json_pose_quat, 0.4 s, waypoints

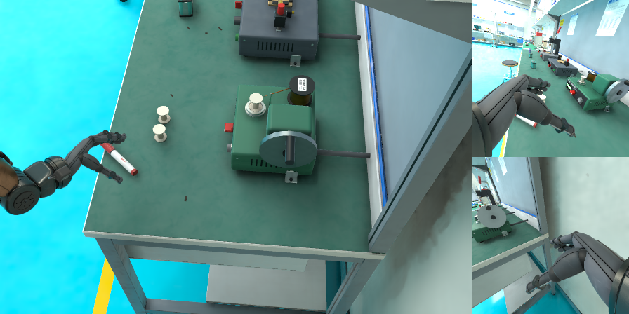R 486 -235 123, 22 79 -57, 97 -23 5, 81, tips 13 -10 103, 18 89 104, 3 90 105, -11 90 102. L 449 314 191, 71 -50 -49, -61 -78 -9, 81, tips 13 10 103, 18 -89 104, 3 -89 105, -11 -90 102. Camera 252 -276 1076, 36 41 -84, 76 -65 1
{"right": {"position": [0.486, -0.235, 0.123], "rotation": [0.270, -0.687, -0.559, -0.378], "gripper": 0.081, "thumb": [0.013, -0.010, 0.103], "index": [0.018, 0.089, 0.104], "middle": [0.003, 0.090, 0.105], "ring": [-0.011, 0.090, 0.102]}, "left": {"position": [0.449, 0.314, 0.191], "rotation": [0.127, 0.809, -0.303, 0.488], "gripper": 0.081, "thumb": [0.013, 0.010, 0.103], "index": [0.018, -0.089, 0.104], "middle": [0.003, -0.089, 0.105], "ring": [-0.011, -0.090, 0.102]}}

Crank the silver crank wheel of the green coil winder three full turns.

{"right": {"position": [0.485, -0.235, 0.093]}, "left": {"position": [0.449, 0.314, 0.161]}}
